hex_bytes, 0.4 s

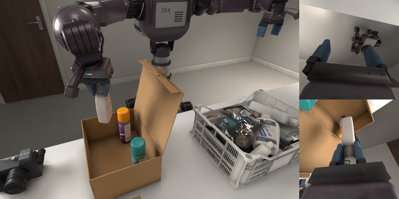R -153 265 471, 3 96 30, -100 1 7, 28. L 622 208 969, 0 100 0, -93 0 -37, 94. Camera 574, 0 54 84, 100 0 0

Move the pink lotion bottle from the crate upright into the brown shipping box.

9BC811C0F800800800FFF800800800800800800000
